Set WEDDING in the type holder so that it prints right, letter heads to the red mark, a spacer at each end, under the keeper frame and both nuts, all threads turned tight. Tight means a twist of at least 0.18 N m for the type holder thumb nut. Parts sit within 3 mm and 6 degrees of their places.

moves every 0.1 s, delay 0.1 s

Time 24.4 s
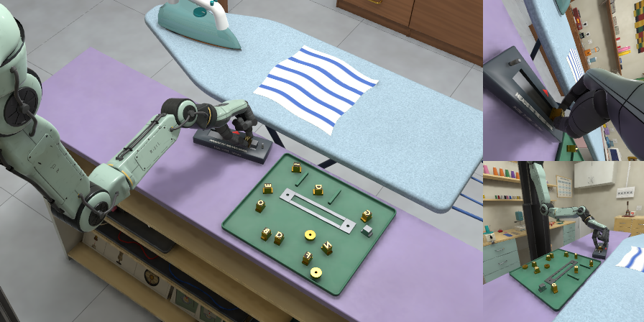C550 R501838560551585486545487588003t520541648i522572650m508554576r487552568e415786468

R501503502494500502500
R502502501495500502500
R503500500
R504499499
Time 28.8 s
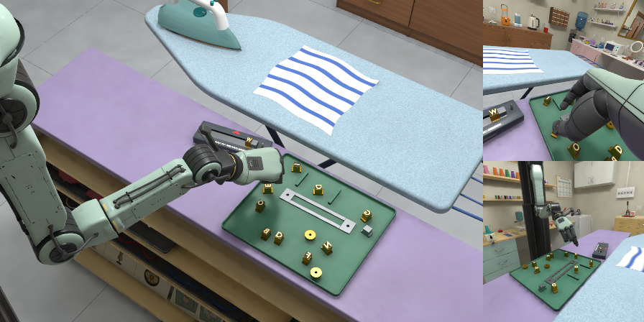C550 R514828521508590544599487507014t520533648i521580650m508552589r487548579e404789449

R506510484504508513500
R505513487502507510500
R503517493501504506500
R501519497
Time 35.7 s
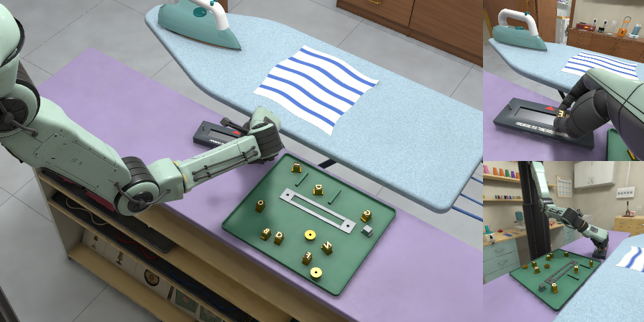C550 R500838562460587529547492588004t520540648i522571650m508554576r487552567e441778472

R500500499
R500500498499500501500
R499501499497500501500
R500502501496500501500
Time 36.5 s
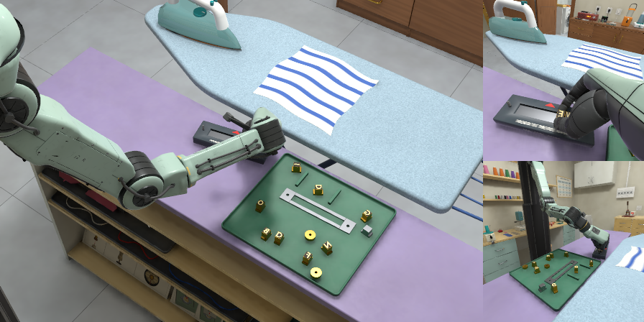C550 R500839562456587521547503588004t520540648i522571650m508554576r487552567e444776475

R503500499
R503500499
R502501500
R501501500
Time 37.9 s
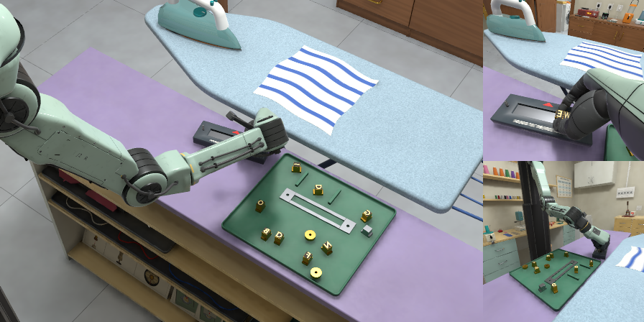C550 R501840562456587521547503588008t520536648i522573650m508554576r487552567e445775475

Ri499506500m500499505r500499506
Rt499499500i499504500m499499509r500499506
Rr500499506
Rm500500506r500498505
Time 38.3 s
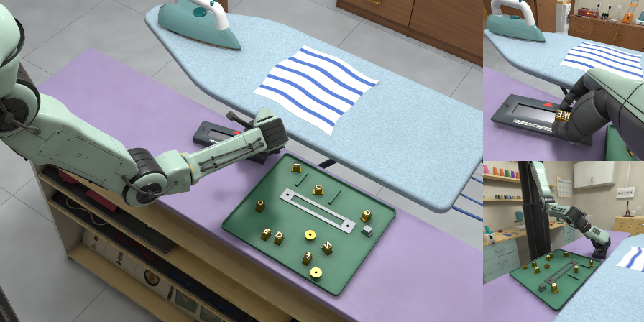C550 R501840562456587521547503588015t520532648i521579650m508552584r487551574e445775475

R500494500i499501500r500498504
R500482500m500500503
R503473497500499498500t500501500i500498500r500500502
R507471493500498494500t501506499i501493499m500500499r500500499
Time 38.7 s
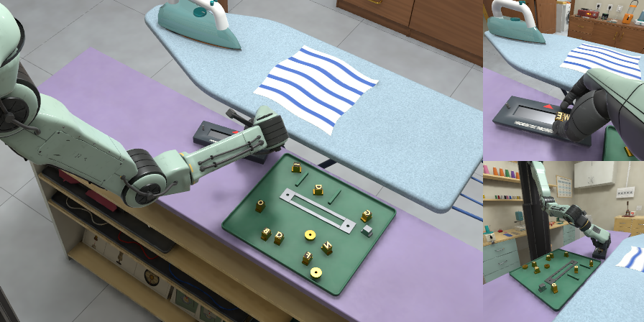C550 R502835562457588521547503588015t519533649i520581650m508552589r487548579e444776474

R513477487499497489500t500501500i500498500m500501500r500500501
R518485483499496486500t501506499i501494499m500500499r500500499
R521491481499495484500t500498501i500502501m500500501r500500501
R522492480498494483500i500502500
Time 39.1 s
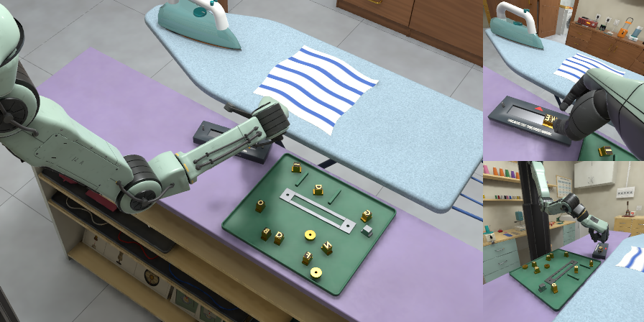C550 R509826555472594518543495590008t520537648i521575650m508552588r487548579e442778471

R522493479497494482500
R522495480497494482500
R521497480497494483500
R521499480497495483500
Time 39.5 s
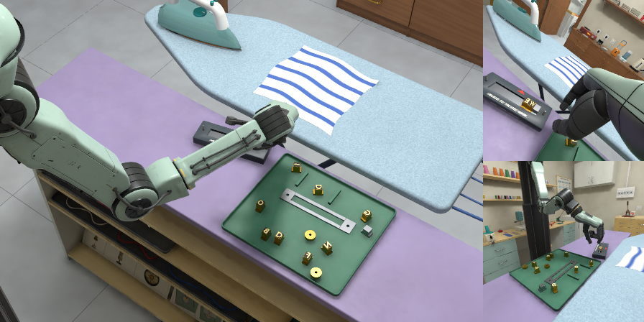C550 R520823546498599513532489594012t520534649i521578650m508552589r487548580e440779468

R521503480496495483500
R522504480495494483500
R522506480495494483500
R521508480495495483500
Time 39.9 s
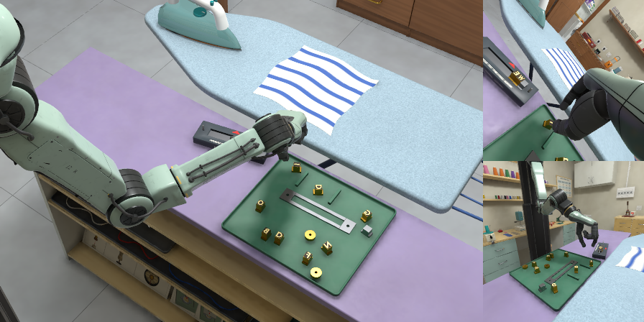C550 R530824536523597507520488597012t520534649i521578650m508552589r487548580e438781465

R521510479495495483500
R522510480494495483500
R520512481494496484500
R516514484495496487500
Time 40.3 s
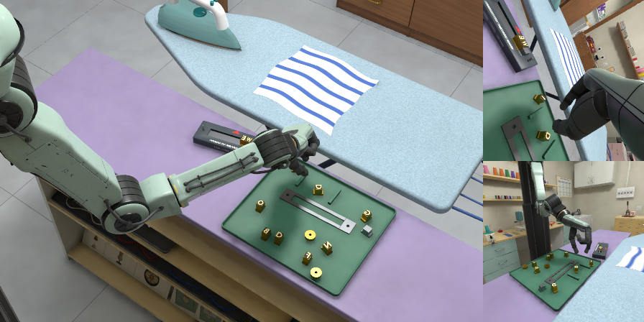C550 R541828527546589502510493599012t520534649i521578650m508552589r487548580e436782462

R511517489497497491500
R505520495
R501517499
R500508500499501499500
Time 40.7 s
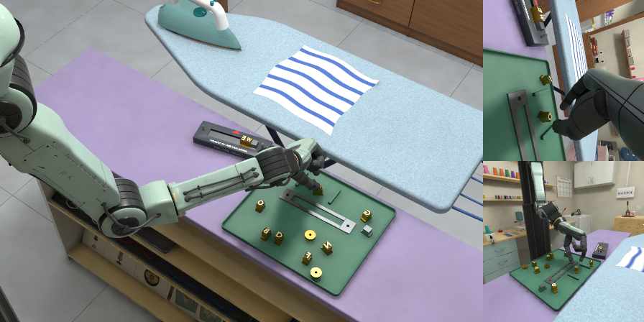C550 R545836523555584500506496600012t520534649i521578650m508552589r487548580e436782461

hold
R499500500500500500500
hold
hold
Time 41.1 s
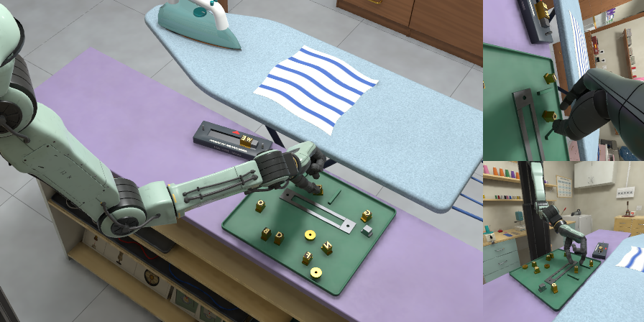C550 R545837523556583499507496600012t520534649i521578650m508552589r487548580e436782461

R503506500
R505512500500499500500
R505514500
R504512500
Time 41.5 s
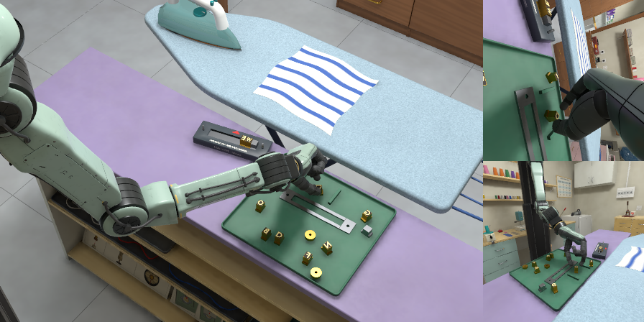C550 R547841523556583500506496600012t520534649i521578650m508552589r487548580e438781461

R502506500
R500501500
hold
Rt500505499i500498500
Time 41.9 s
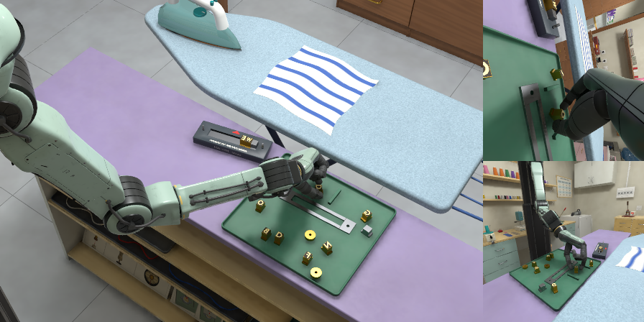C550 R547843523556583500506496600012t520534649i521578650m508552589r487548580e439781462

Rt500506500i500496501
Ri500496500
Rt499504500i500495500
Rt500505500i501494500
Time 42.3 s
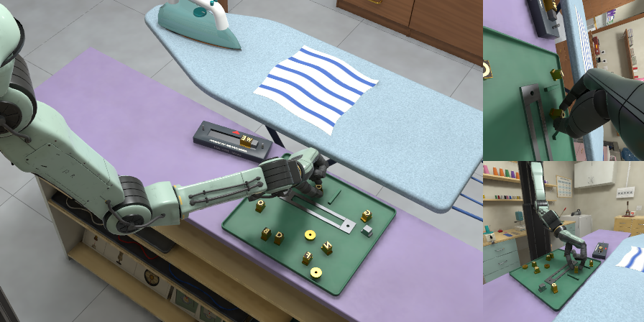C550 R547843523556583500506496600005t520539649i521574650m508552589r487548580e439781462

Rt500502500
Rt500504499i500496499
Rt501511496i501490496m500500497r500500497
Rt502518493i503484493m500500496r500500496
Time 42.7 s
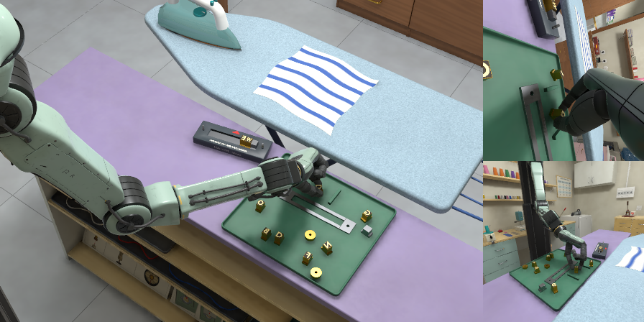C550 R547843523556583500506496600003t520540649i521572651m508552589r487548580e438781462

Rt502519493i503482493
Rt502519494m500500496r500500496
Ri503482494m500500496
Rm500500496r500500497
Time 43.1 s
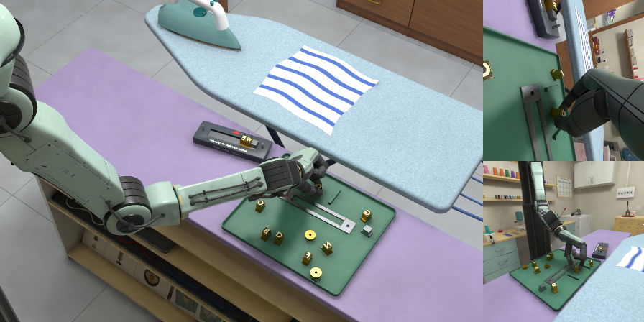C550 R547843523556583500506496600001t520542648i521571650m508553584r487548574e439781462

Rm500500496r500501497
hold
R500498500500502501500i503481493m500500496r500501497
R500494500501505501500
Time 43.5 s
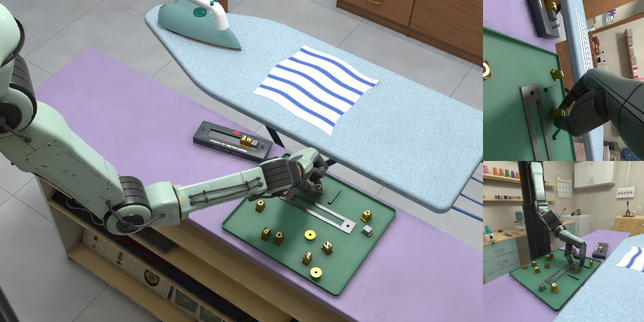C550 R547843523555583500506496600000t520543648i522572650m508553580r487549571e438781462

R501493501501508502500m500501497r500501497
R500497502500512503500
R501498502500515503500
R500499502501516503500i502481493r500501499
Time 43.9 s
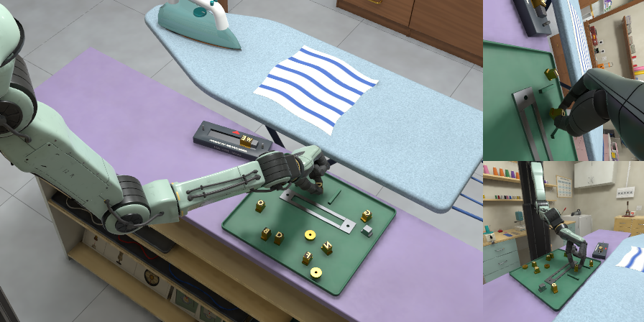C550 R547841523552585492521496598001t520543648i522572650m508554576r487550568e437781463

R500499502501516502500
R500500502500516502500
R501499502500516501500
R501499502499516500500
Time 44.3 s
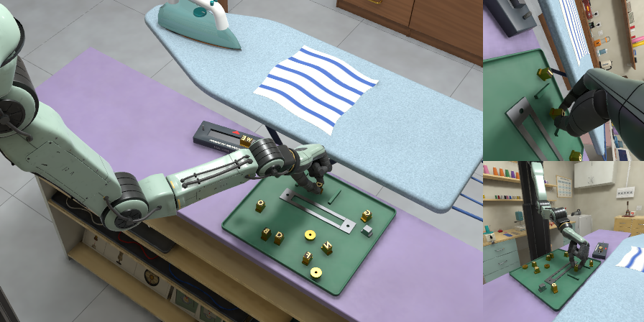C550 R547841523545587481545496589001t520543648i521571650m508554576r487551567e436781466

R500500502499515500500
R500500502499515500500
R500500502499516499500
R500500502498517499500
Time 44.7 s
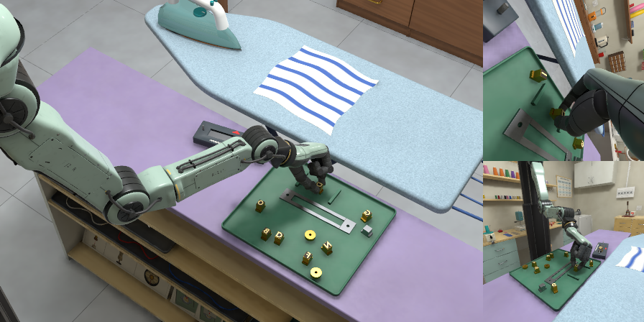C550 R547841523539587470565497576001t520543648i521571650m508554576r487551567e436780470

R500500501498517499500
R501499502498517498500
R500500502497516497500
R501500502497515497500
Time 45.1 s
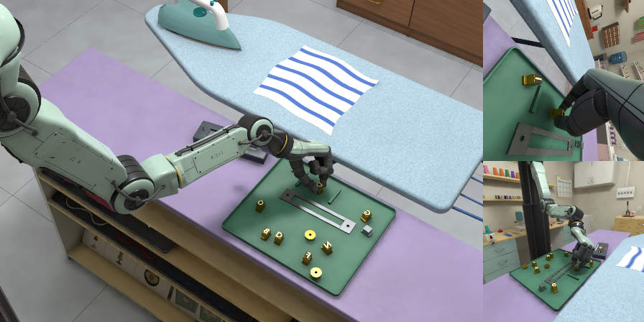C550 R547841524532585459582497557001t520543648i521571650m508554576r487551567e439777476

R500502502498511498500
R500505501499506499500
R500506500499502499500
hold
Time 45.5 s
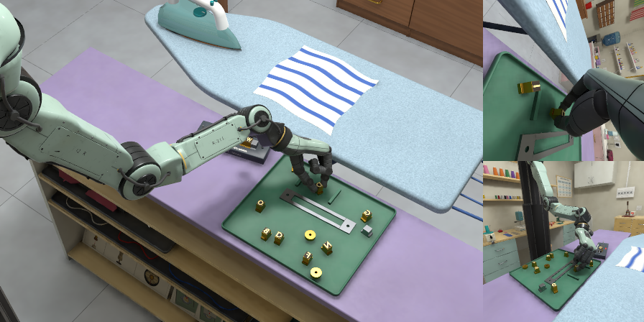C550 R547843524528583452589496545001t520543648i521571650m508554576r487551567e442775481

hold
hold
Rt501509497i501490497
Rt500499500i500499500
Ri500501500
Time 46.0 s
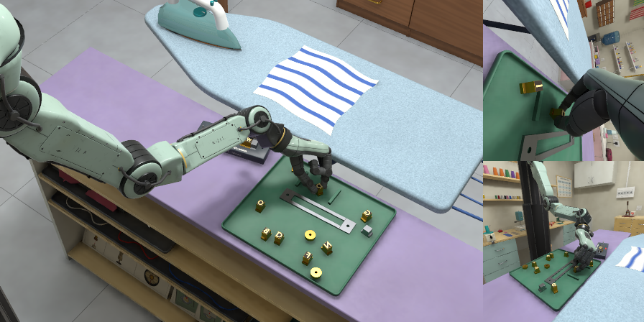C550 R548843524528583452589496545002t520542648i521572650m508554576r487551567e441775481

hold
Rt500500499i500501500
Rt500499500i500501500
Rt500495500i499505500m500500501r500500501
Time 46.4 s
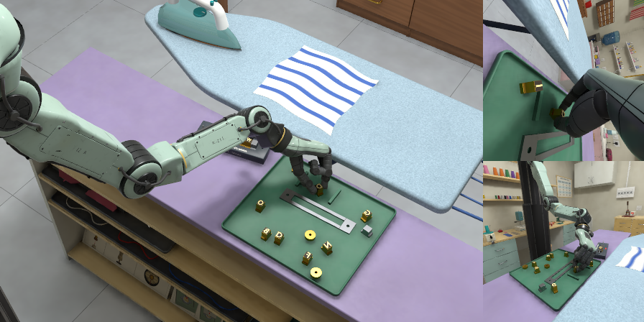C550 R548843524528583452589496545005t519540648i521574650m508554576r487551567e441775481

Rt500493500i499506499m500499506r500498506
Rt500495500i499504500m500499505
Ri500501500m500499509r500499506
R500494500t500499500i500501500r500499507
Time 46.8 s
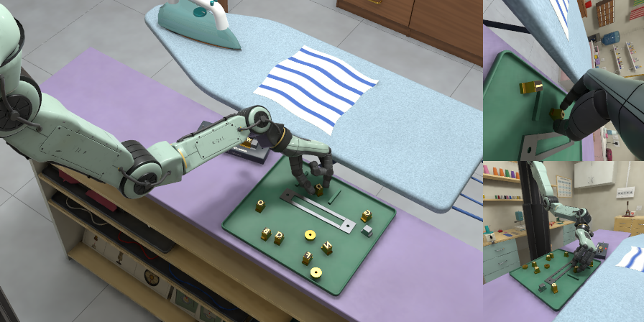C550 R548843524528583452589496545013t519534648i520579650m508552581r487549573e441775481

R499482499501498501500t500499500m499500506
R499479499501494503500r500499504
R500486498502489504500m500500503
R500493497503485505500r500500501
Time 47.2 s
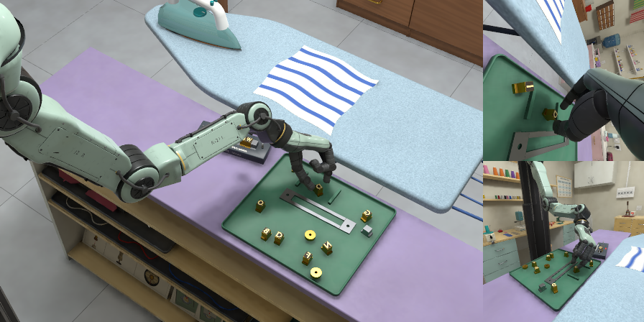C550 R547837524529584455586497551014t519533648i520580650m508552588r487548579e439777477

R499496498504483505500
R499497498504483504500
R499498497503483504500
R499499497503482503500
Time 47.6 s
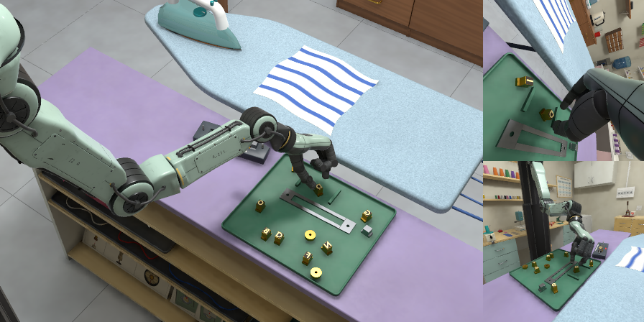C550 R547835523533588468570500571014t519533648i520580650m508552590r487548580e437780470

R500498498503482503500
R499499497503482503500
R499500497503482502500
R499501497502482501500
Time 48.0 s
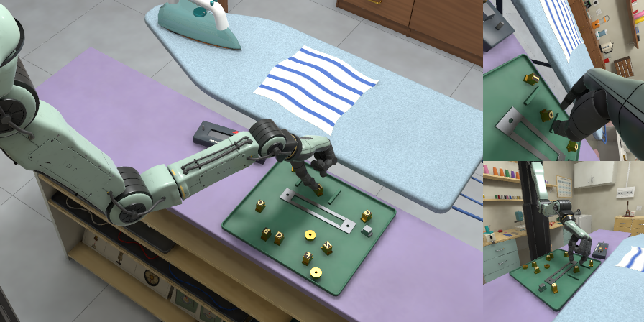C550 R547835523537591481548499588014t519533648i520580650m508552590r487548580e438780466

R499501498502482500500
R499501498502482500500
R499501497502482500500
R500501497502481499500
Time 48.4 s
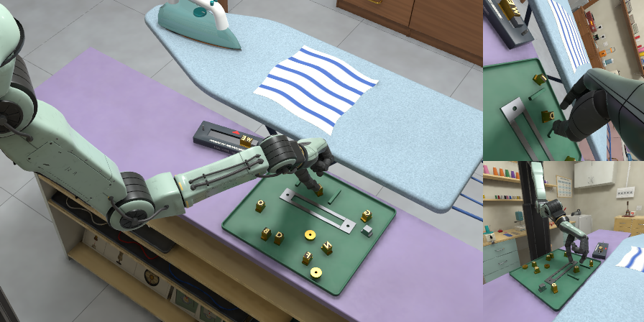C550 R546835523541591494522496597014t519533648i520580650m508552590r487548580e441780463

R500502497502482498500
R499503497501482497500
R499503498501482497500
R500503498501482496500
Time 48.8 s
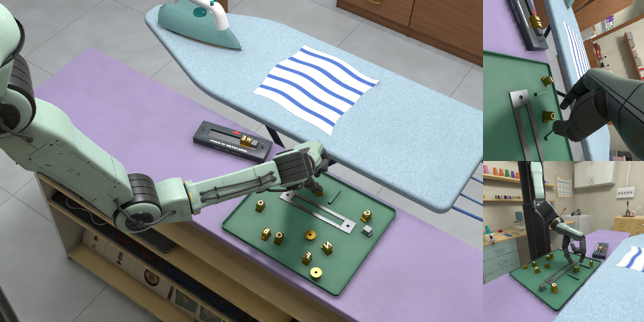C550 R546836522545589509493494600014t519533648i520580650m508552590r487548580e446778461

R499503497500482495500
R499503497500483495500
R499502498501485495500
R499502499501488496500
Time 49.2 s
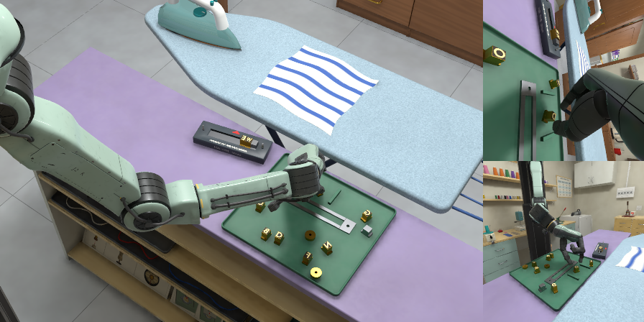C550 R546837522547585522467494594014t519533648i520580650m508552590r487548580e451775460

R500502499500491497500
R500501499499495498500
hold
hold
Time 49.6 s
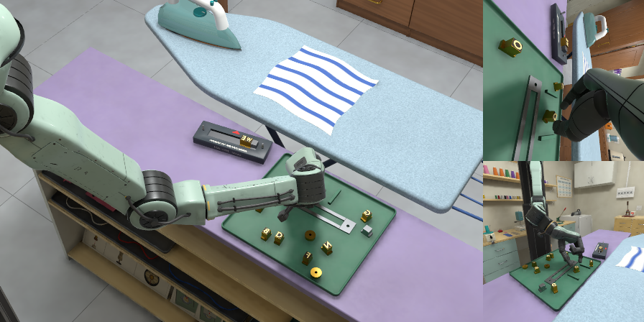C550 R546837521549583527456496590014t519533648i520580650m508552590r487548580e453774460

hold
R502507502
R504513503500501500500
R504514503
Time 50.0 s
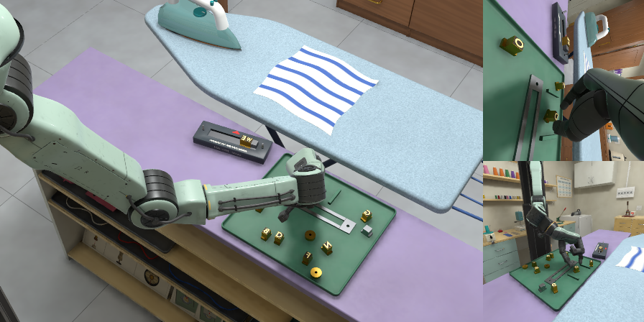C550 R546840522549583527457496590014t519533648i520580650m508552590r487548580e454773461

R503512502500501500500
hold
R500501500
hold
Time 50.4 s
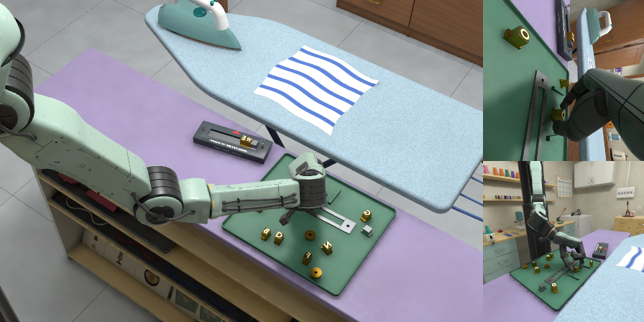C550 R547843523549583526458496590014t519533648i520580650m508552590r487548580e456772461

Rt500501500i500499500
Rt500504500i500496500
hold
Rt500504500i500495500
Rt500503500i500495500
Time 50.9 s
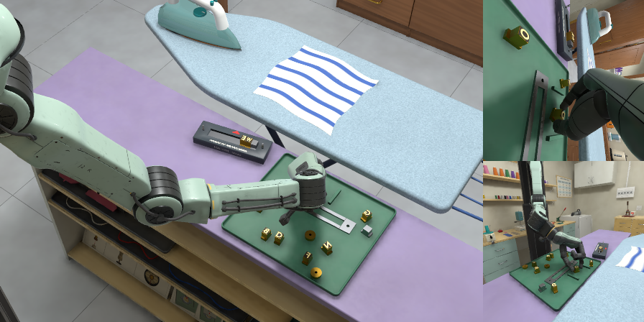C550 R547843523549583526458496590009t519537648i521577650m508552590r487548580e456772461

Rt500503500i501495500
Rt500503500i501495500
Rt500502499i500497499
Rt501509498i501490497m500500497r500500498
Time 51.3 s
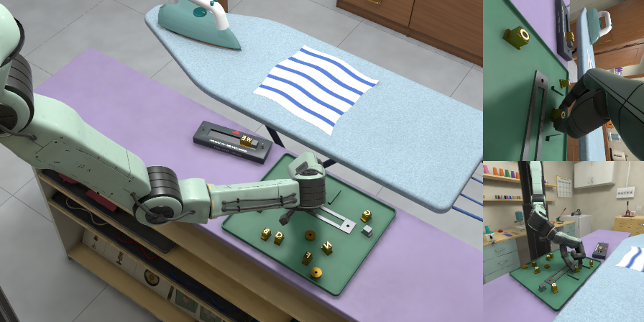C550 R547843523549583526458496590005t519539649i521573651m508552590r487548580e456772461

Rt502516495i503484494m500499496r500500496
Rt502518494i503483493
Rt502519494i503482493m500500496r500500496
Ri503482494m500500496r500500497
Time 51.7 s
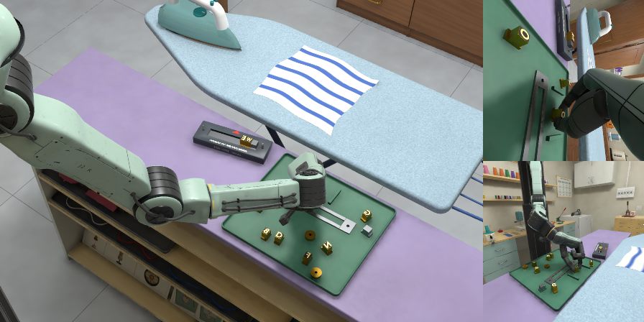C550 R547843523549583526458496590002t520540648i521571649m508551585r487548575e456772461

Rt502518494m500500496r500500497
Rm500500496r500501497
R500498500
R500488500m500500496r500501497
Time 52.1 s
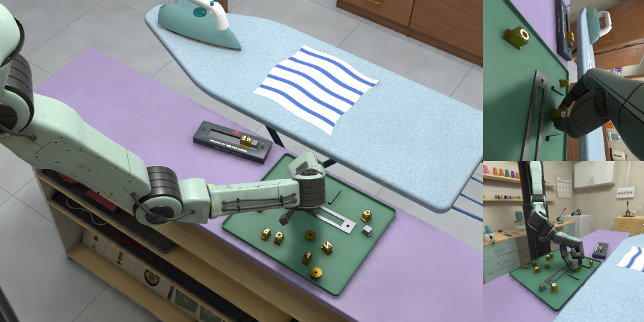C550 R547843523549583526458496590002t520540648i522572650m508552580r487549571e456772461

R499476501500501500500
R493470505501503500500m500501497r500501497
R485471511501506500500
R476478519501511499500
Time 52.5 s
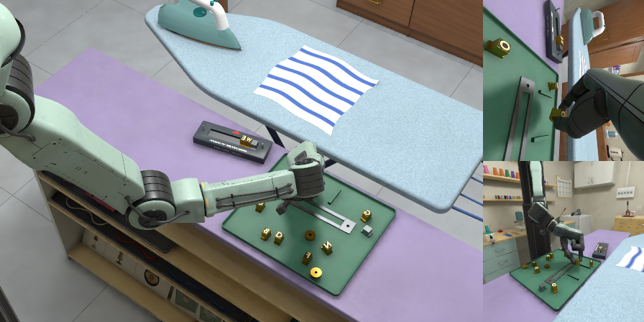C550 R544831525550583524462496592003t520540648i522572650m508553577r487550568e449776461

R468485525502515498500m500502499r499501499
R463489528503516498500
R463489528503516498500
R465491527503516498500
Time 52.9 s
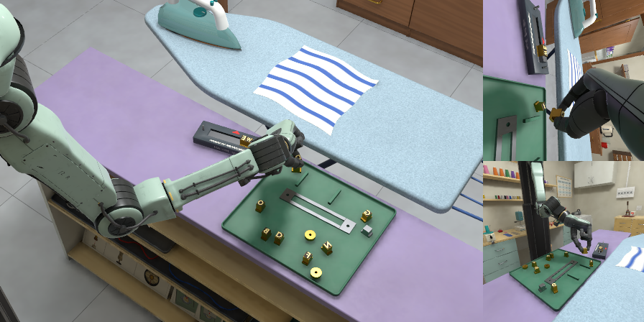C550 R530825536556581514485494599003t520541648i522572650m508554576r486551567e429784461

R467493525503515498500
R469496524503513499500
R472497522503512500500
R473499521503512501500
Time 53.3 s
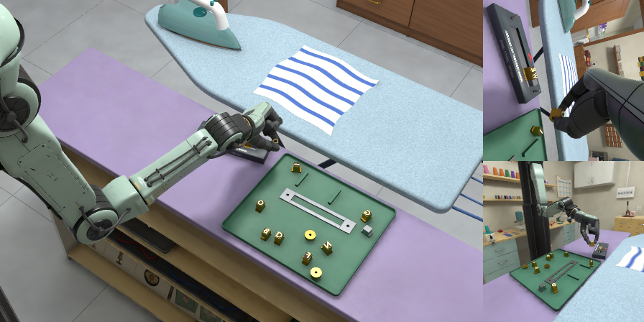C550 R516823547560580504507490599003t520541648i522572650m508554576r486551567e418787460

R475500520503511501500
R475501519502511501500
R476502519502511502500
R476503520502511502500
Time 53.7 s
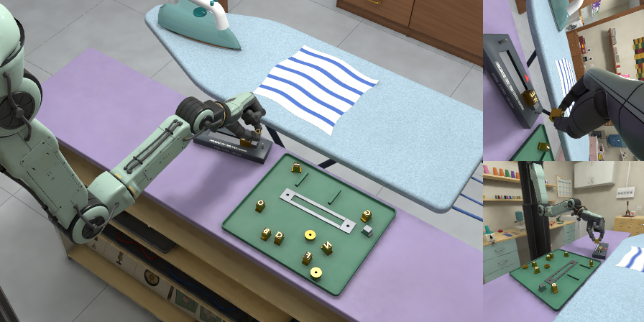C550 R505824555558581497524487596003t520541648i522572650m508554576r486551567e413787461

R475503520502511502500
R477505518501510501500
R480509516501509501500t503517494
R486514511501506501500
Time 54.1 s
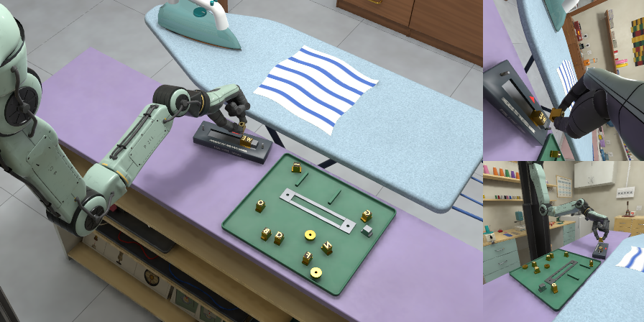C550 R495826563555583489539485591003t520541648i522572650m508554576r486551567e412787466

R494519504
R499516500
hold
hold
